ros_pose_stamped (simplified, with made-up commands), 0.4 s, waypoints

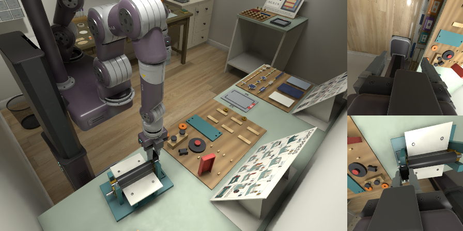R 63 -390 1014, 0 1 -100, -99 16 0, 23. L 411 -42 1148, 0 0 -100, 0 -100 0, 94. Base. Camera -246 -766 1679, 53 49 -69, 71 -70 5
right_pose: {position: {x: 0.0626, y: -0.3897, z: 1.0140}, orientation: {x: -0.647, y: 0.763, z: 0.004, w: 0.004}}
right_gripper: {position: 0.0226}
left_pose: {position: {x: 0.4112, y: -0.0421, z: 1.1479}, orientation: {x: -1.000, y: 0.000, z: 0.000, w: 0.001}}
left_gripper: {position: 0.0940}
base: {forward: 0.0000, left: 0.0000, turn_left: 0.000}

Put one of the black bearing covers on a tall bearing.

right_pose: {position: {x: 0.0631, y: -0.3901, z: 1.0070}, orientation: {x: -0.646, y: 0.763, z: 0.001, w: -0.002}}
right_gripper: {position: 0.0001}
left_pose: {position: {x: 0.4111, y: -0.0420, z: 1.1480}, orientation: {x: -1.000, y: 0.000, z: 0.000, w: 0.001}}
base: {forward: -0.0004, left: -0.0001, turn_left: 0.000}
